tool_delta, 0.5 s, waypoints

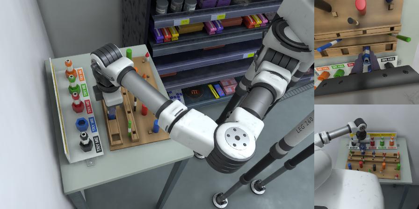R -75 700 456, 0 100 -1, 38 -1 -92, 19. Base. Camera 776, 9 82 56, 99 -11 0

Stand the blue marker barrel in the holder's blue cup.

R489501441500500501490
